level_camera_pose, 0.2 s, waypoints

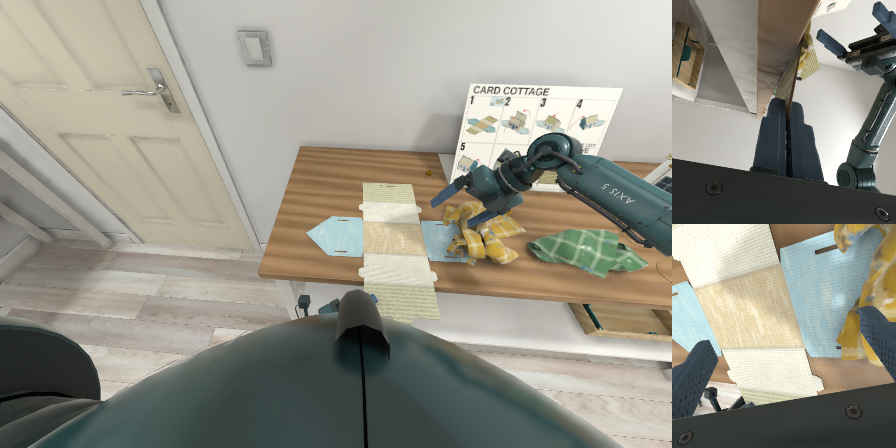R 289 418 395, -44 88 15, 88 46 -12, 110. L 79 523 216, 87 -1 48, -1 -100 -1, 1. Base. Head 4 49. Camera 524, 0 76 65, 100 0 0
R572604349456588515588546488110 L520631304587499548499400499001 B500500500 E500500

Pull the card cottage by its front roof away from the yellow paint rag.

R579606342482598506598519490110 L520631304587499549499400499000
